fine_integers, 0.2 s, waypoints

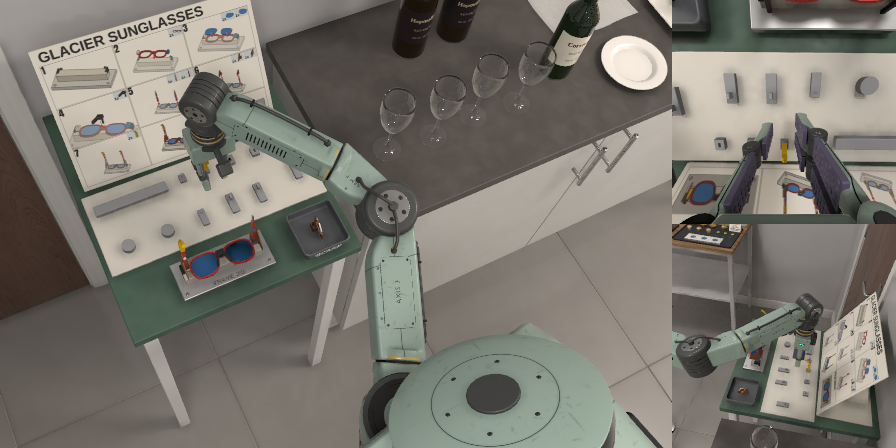R 830 -43 60, 0 0 -100, 18 98 0, 28. Camera 149 320 1372, 31 -34 -89, -61 -79 9
83013,-4295,6004,-2884,-31257,11,2781

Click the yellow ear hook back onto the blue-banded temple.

83709,-4346,5656,-2786,-31302,-1,2781
